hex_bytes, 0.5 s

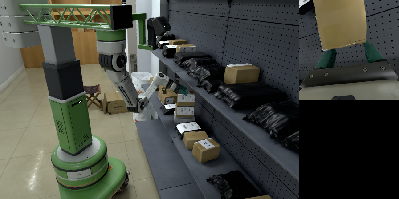R 271 618 1441, 89 45 -2, 2 -1 100, 76. Camera 867, 0 43 90, 100 0 0

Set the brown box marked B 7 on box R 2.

83080281C80080080001B
